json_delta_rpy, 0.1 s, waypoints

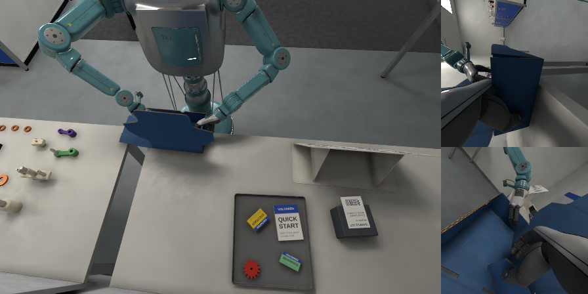R 465 -69 889, 21 5 -98, 26 96 10, 33, tips 15 23 124, 21 71 125, 5 71 125. L 479 118 857, 70 -13 -71, 11 99 -7, 4, tips 15 -39 123, 21 -58 124, 4 -58 124. Base. Camera 965 271 1791, -44 -7 -90, -7 100 -5

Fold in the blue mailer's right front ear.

{"right": {"position": {"x": -19.6, "y": -34.2, "z": 18.6}, "rotation": {"roll": -0.2, "pitch": 6.7, "yaw": -12.0}, "grip": 0.53, "thumb": {"thumb_x": 0.0, "thumb_y": -9.9, "thumb_z": 0.0}, "index": {"index_x": 0.0, "index_y": 9.2, "index_z": 0.0}, "middle": {"middle_x": 0.0, "middle_y": 9.8, "middle_z": 0.0}}, "left": {"position": {"x": 0.2, "y": 0.7, "z": -5.8}, "rotation": {"roll": 0.4, "pitch": -1.0, "yaw": 0.3}, "grip": 0.01, "thumb": {"thumb_x": 0.6, "thumb_y": -20.0, "thumb_z": -8.3}, "index": {"index_x": -0.2, "index_y": 9.3, "index_z": -3.4}, "middle": {"middle_x": 0.5, "middle_y": 6.3, "middle_z": -2.3}}, "base": {"forward": 0.1, "left": -0.4, "turn_left": -0.1}}
